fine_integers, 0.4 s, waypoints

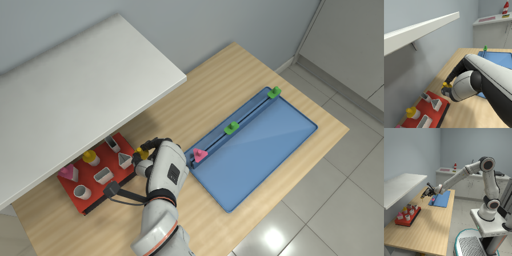R 725 -244 213, 74 -4 -67, -5 -100 0, 1, tips 22 50 177, 22 82 178, 9 64 91, -15 60 82, -31 59 74. Base. Camera 464 -120 839, 26 -37 -89, -84 -55 -2
72523,-24447,21263,28483,-772,12699,122,2157,5014,17678,2248,8159,17841,925,6372,9145,-1462,6048,8165,-3073,5862,7376,0,0,0

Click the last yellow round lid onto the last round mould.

81989,-10703,20546,29122,1614,13076,0,2231,5667,17450,2335,7569,17609,917,6368,9127,-1490,6085,8144,-3016,5858,7366,0,-10,1
